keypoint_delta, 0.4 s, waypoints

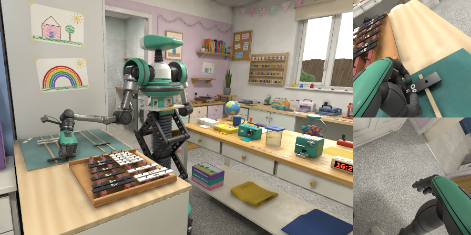R -193 379 2002, 27 96 -5, -74 24 63, 96, tips 15 -12 123, 21 106 124, 4 106 125, -13 107 122, -28 104 102. L -542 429 1011, -18 98 -13, -62 -1 79, 12, tips 17 -27 107, 18 -66 108, 7 -43 74, -10 -40 66, -22 -39 60. Base. Camera 442, 1 20 98, 100 -3 0

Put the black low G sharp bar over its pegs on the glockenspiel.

R500500499500501503499500502t500500500 L500499500504500494495500506t500496500i500508500m500500500r500500500l500500500 B500500499
